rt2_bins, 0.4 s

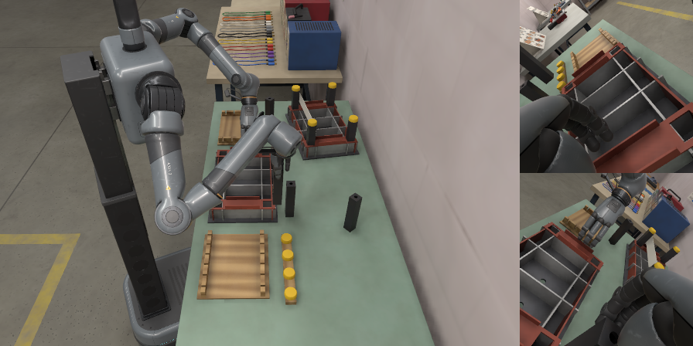R 369 -302 240, 1 0 -100, 44 90 0, 23, tips 16 27 123, 25 66 125, 6 67 125, -14 59 121. L 413 64 117, 0 0 -100, 37 93 1, 63, tips 17 -7 124, 27 -86 125, 6 -86 125, -16 -86 121. Base. Camera -80 -1159 1044, 31 70 -64, 91 -42 -1

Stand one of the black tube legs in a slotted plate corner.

0 118 159 114 128 129 132 232 128 128 128 128 128 128 128 128 128 128 128 128 178 177 149 127 128 180 91 128 128 128 128 128 128 128 128 128 128 128 128 128 128 128
